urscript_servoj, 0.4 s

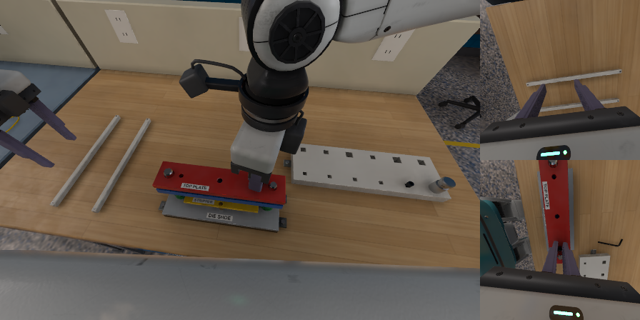R joints 116 19 -98 119 112 -79 25, 305 -24 137, -1 0 -100, 95 -31 -1, 12. L joints 119 81 -117 102 -85 91 -76, 400 461 88, 0 0 -100, 99 -10 0, 73. Torso joints 342. Camera 140 3 449, 56 2 -83, 4 -100 0
servoj([2.0255, 0.3239, -1.7139, 2.0755, 1.9627, -1.3737, 0.4294]) # right
rq_move(231) # right
servoj([2.0757, 1.4169, -2.0382, 1.7806, -1.4901, 1.5867, -1.3290]) # left
rq_move(110) # left
set_torso([0.342])

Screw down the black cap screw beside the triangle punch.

servoj([2.0906, 0.3213, -1.7793, 2.0756, 1.9973, -1.3157, 1.0122]) # right
rq_move(201) # right
servoj([2.0747, 1.4161, -2.0388, 1.7801, -1.4903, 1.5849, -1.3290]) # left
